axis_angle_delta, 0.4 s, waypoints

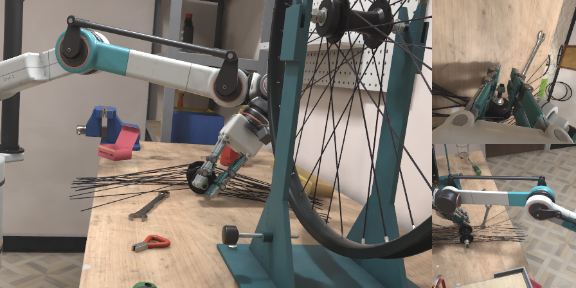R 795 127 42, -28 -51 -81, -64 -53 56, 23. Camera 1302 -673 275, -52 84 -15, 84 54 10

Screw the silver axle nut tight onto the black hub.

position: -0.2 -0.2 0.0; rotation: 0.64 -0.77 0.02 10.9
